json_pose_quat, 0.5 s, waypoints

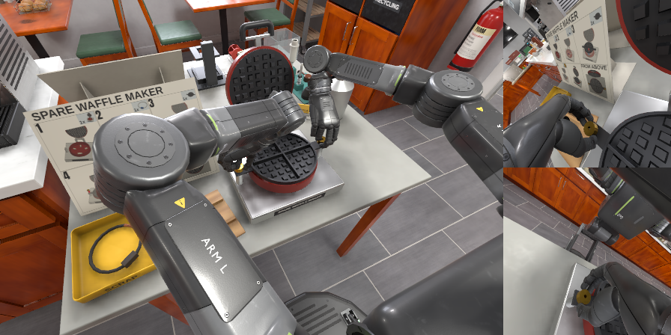R 530 -143 899, 0 0 -100, -98 20 0, 24, tips 15 26 124, 24 66 125, 6 65 126, -10 40 66, -22 39 60. L 530 133 900, 0 0 -100, -48 -88 0, 24, tips 15 -27 125, 24 -66 126, 6 -66 126, -10 -40 66, -21 -39 60. Base. Camera 133 266 1394, 59 -25 -77, -39 -92 0
{"right": {"position": [0.530, -0.143, 0.899], "rotation": [0.002, 0.633, -0.774, 0.001], "gripper": 0.024, "thumb": [0.015, 0.026, 0.124], "index": [0.024, 0.066, 0.125], "middle": [0.006, 0.065, 0.126], "ring": [-0.010, 0.040, 0.066], "little": [-0.022, 0.039, 0.060]}, "left": {"position": [0.530, 0.133, 0.900], "rotation": [0.002, 0.969, -0.249, 0.000], "gripper": 0.024, "thumb": [0.015, -0.027, 0.125], "index": [0.024, -0.066, 0.126], "middle": [0.006, -0.066, 0.126], "ring": [-0.010, -0.040, 0.066], "little": [-0.021, -0.039, 0.060]}, "base": [0.000, 0.000, 0.000]}

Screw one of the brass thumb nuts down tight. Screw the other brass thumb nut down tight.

{"right": {"position": [0.529, -0.143, 0.898], "rotation": [-0.001, 0.376, -0.927, 0.003], "gripper": 0.005, "thumb": [0.016, 0.045, 0.119], "index": [0.022, 0.055, 0.123], "middle": [0.006, 0.054, 0.122], "ring": [-0.010, 0.040, 0.063], "little": [-0.021, 0.039, 0.057]}, "left": {"position": [0.531, 0.134, 0.899], "rotation": [0.002, 0.853, -0.522, -0.003], "gripper": 0.005, "thumb": [0.016, -0.045, 0.120], "index": [0.023, -0.057, 0.123], "middle": [0.006, -0.057, 0.122], "ring": [-0.010, -0.040, 0.062], "little": [-0.020, -0.039, 0.056]}}
